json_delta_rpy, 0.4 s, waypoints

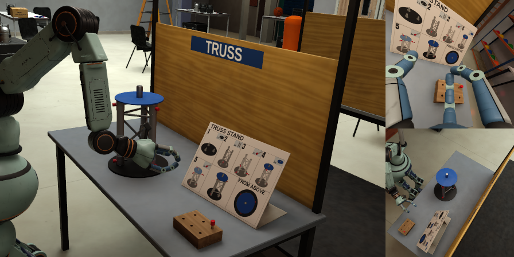R 332 -455 938, 84 -40 -36, -41 -91 5, 47, tips 0 -75 147, 9 5 146, -9 5 147. Base. Camera -548 -1309 1484, 70 63 -33, 68 -73 6

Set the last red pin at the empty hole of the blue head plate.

{"arm": {"position": {"x": -39.2, "y": -135.5, "z": -80.6}, "rotation": {"roll": 6.1, "pitch": 6.4, "yaw": -16.5}, "grip": 0.34, "thumb": {"thumb_x": 0.0, "thumb_y": -0.7, "thumb_z": -0.4}, "index": {"index_x": -0.1, "index_y": 0.0, "index_z": 0.0}, "middle": {"middle_x": 0.1, "middle_y": 0.0, "middle_z": 0.0}}}
